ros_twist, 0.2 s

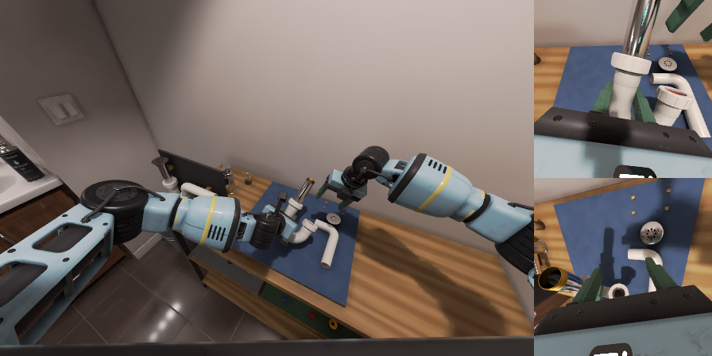R 536 -230 986, 24 23 -94, -31 -90 -30, 76. L 515 -85 935, 69 -44 -57, -62 -77 -17, 35. Base. Camera 105 -2 1447, 77 -1 -64, -1 -100 0

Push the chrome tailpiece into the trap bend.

right_twist: {linear: {x: 0.044, y: -0.126, z: -0.178}, angular: {x: -0.46, y: 0.54, z: -0.04}}
right_gripper: {position: 0.076}
left_twist: {linear: {x: 0.050, y: 0.152, z: 0.066}, angular: {x: 0.05, y: -0.77, z: -0.20}}
left_gripper: {position: 0.025}
cmd_vel: {linear: {x: 0.000, y: 0.000}, angular: {z: 0.00}}
